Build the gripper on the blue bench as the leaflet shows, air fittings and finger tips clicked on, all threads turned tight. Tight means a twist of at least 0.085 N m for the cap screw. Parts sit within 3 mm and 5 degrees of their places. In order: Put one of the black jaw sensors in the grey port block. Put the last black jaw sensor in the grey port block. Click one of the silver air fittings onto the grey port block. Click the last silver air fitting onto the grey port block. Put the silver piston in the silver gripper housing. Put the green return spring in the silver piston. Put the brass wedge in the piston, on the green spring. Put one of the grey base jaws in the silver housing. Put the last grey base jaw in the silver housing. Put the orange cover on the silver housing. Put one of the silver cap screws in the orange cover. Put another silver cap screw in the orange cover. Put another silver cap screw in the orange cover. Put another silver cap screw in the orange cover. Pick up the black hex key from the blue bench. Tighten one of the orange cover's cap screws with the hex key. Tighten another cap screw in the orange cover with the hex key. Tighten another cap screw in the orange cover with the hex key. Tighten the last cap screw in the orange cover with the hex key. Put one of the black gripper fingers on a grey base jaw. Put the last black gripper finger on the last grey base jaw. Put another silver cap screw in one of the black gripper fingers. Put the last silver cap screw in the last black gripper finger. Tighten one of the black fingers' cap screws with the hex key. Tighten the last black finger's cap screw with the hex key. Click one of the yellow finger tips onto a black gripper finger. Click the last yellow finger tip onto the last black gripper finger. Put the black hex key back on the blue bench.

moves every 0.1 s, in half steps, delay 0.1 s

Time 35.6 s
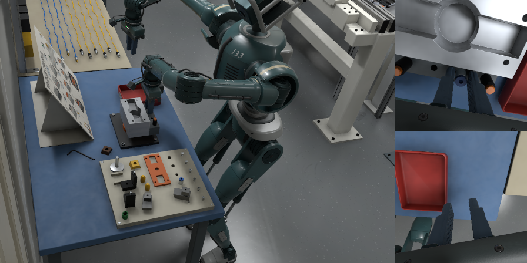C541 R460753660499600499439500580024e502704723 L486777595500600501466499594020e517699530

L502464499
L504448491
L509446478500496500500
L524462442499488498500
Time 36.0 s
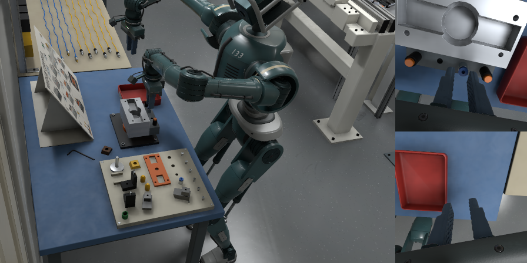C541 R460753660499600499439500580024e502704723 L487769594500600501466499594020e518696528

L541482405499482498507e550476414
L550498382500478500500e567484398
L554508378500478500500e578498394
L555514375499476498500e586506401
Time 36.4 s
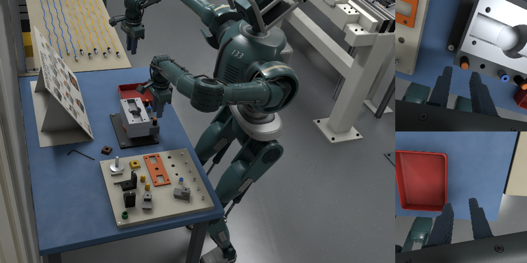C541 R460753660499600499439500580024e502704723 L496765573500600501453499588027e529691511

L553518376499476498500e596506410
L553520376500476500500
L553520376500478500500
L553524376499478498500
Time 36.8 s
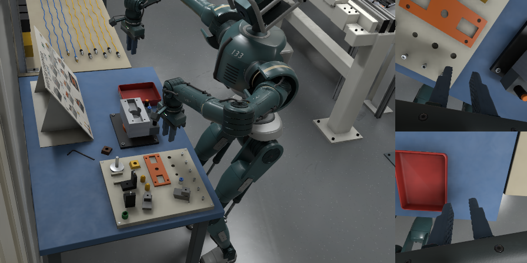C541 R460753660499600499439500580024e502704723 L508769545499600501438499578027e551693490

L553530380499478498500e618528453
L548538392497478499500e603526469
L539544410497482499500
L523544443499490498500
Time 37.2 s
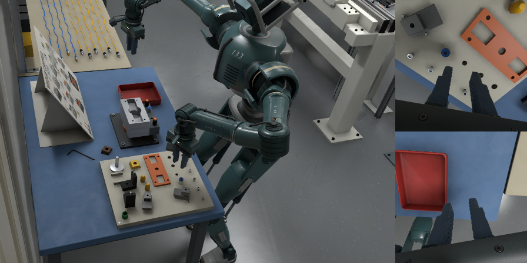C541 R460753660499600499439500580024e502704723 L519776521499600501426499567027e576699480

L509538478
L502522495
L499508498
hold
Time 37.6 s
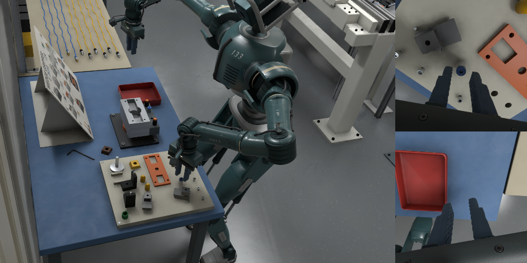C541 R460753660499600499440500580024e502704723 L521782515500600501424500565027e582704478

hold
L500506500
L500516500
L500524500
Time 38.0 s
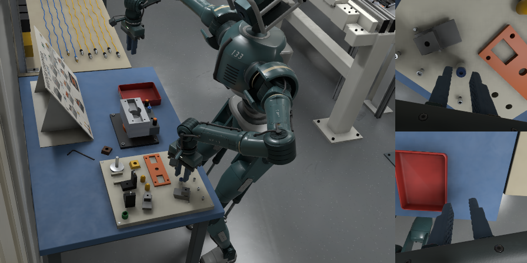C541 R460753660499600499439500580024e502704723 L521784515500600501424500565027e582704478

L500526500
L500520500
L500510500500498500473
L500504500
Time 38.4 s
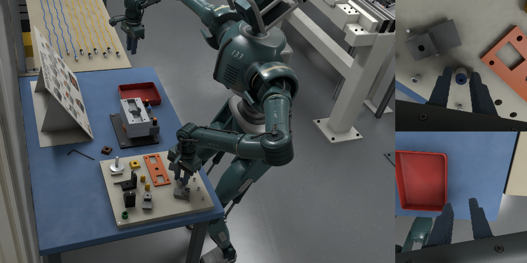C541 R460753660499600499439500580024e502704723 L521788515500600501424500565026e580705478

hold
hold
hold
hold
L500484500
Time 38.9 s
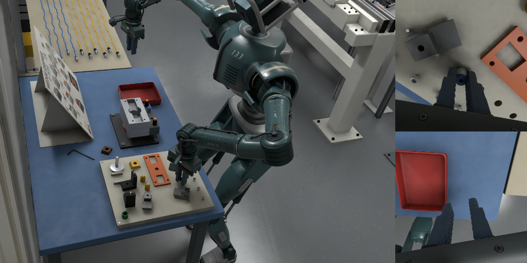C541 R460753660499600499439500580024e502704723 L521788515500600501423500564015e580705478

L499464503
L495446512500504500500
L488436529500508500500e485468506
L473440561500514500500e445462515
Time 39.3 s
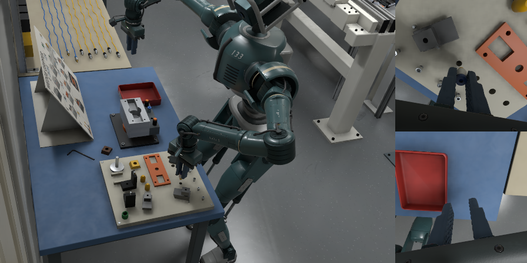C541 R460753660499600499439500580024e502704723 L520780517500600501425499566015e581704478

L457448592500520500500e411464523
L450458609500522500500e390464539
L451462615500524500500e385464552
L450466616500524500500e390470561
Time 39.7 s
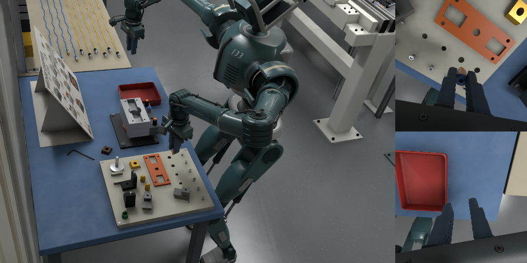C541 R460753660498600499439500580024e502704723 L511769538500600500435500576015e564695484

L450470616502524499500e398476568
L450474616503524501500e406482575
L450478616501526502500e412488583
L449488614501524502500e418496590
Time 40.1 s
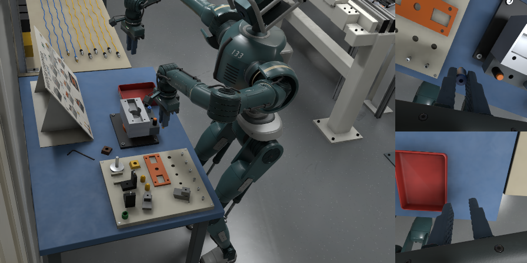C541 R460753660498600499439500580024e502704723 L500762563501600500451500587015e541689499

L452502608503522501500e429506589
L463528582503518501500
L476550550501512502500
L487550523
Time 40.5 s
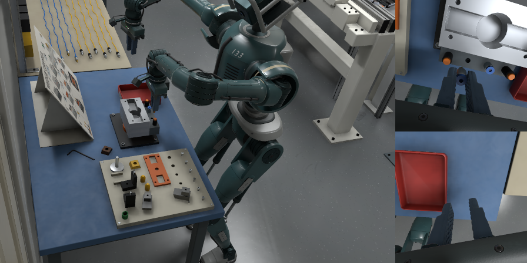C541 R460753660498600499439500580024e502704723 L491765584501600500465500594015e525691518

L496540505
L499522498500500500500
hold
hold
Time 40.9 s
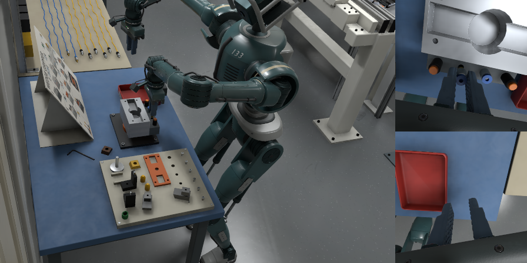C541 R460753660499600499439500580024e502704723 L490772586500600500466500594015e522696521

hold
L500502500
L500506500
L500508500
L500508500
L500508500
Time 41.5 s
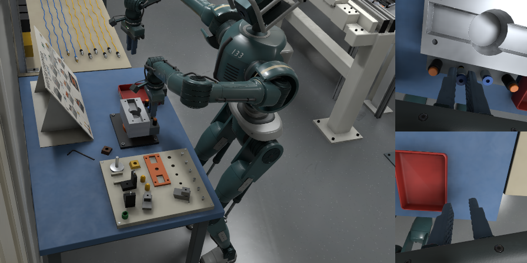C541 R460753660499600499439500580024e502704723 L490773586500600500466500594015e521696521

L500508500
hold
L500502500
hold
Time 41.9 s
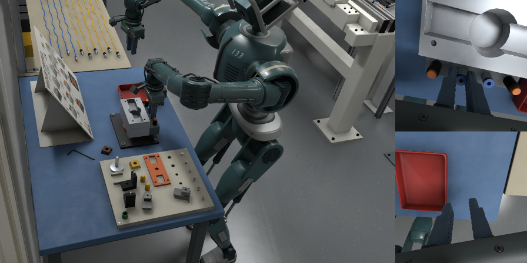C541 R460753660499600499439500580024e502704723 L490775586501600500466500594015e521697521

hold
L500508500
L500516500
L500518500
L500518500
